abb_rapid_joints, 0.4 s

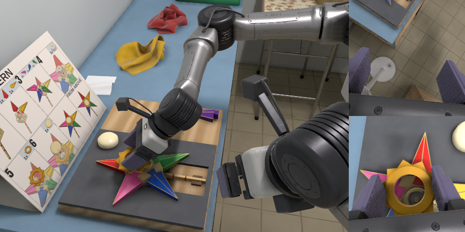R joints 83 15 -96 92 -139 73 83, 620 19 114, 67 6 -74, 9 -100 0, 64. L joints 80 75 -49 123 -60 85 -22, 390 290 348, 14 -56 -82, -97 -24 0, 94. Torso joints 298. Base. Camera 500 608 713, 2 -77 -63, -100 -3 0
T_ROB_R: MoveAbsJ [83.4,14.8,-96.5,92.1,-139.3,72.6,82.8], vmax, fine, tool0;
T_ROB_R: g_MoveTo 64.3;
T_ROB_L: MoveAbsJ [79.7,74.7,-49.1,122.9,-60.3,85.0,-22.0], vmax, fine, tool0;
T_ROB_L: g_MoveTo 94.0;
Set_torso [297.6];
Set_base [0.0,0.0,0.0];

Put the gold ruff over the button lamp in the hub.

T_ROB_R: MoveAbsJ [82.6,16.7,-96.9,97.0,-141.0,75.4,85.8], vmax, fine, tool0;
T_ROB_R: g_MoveTo 54.4;
T_ROB_L: MoveAbsJ [79.7,74.7,-49.1,122.9,-60.4,85.0,-22.0], vmax, fine, tool0;
Set_base [0.0,-0.1,0.0];
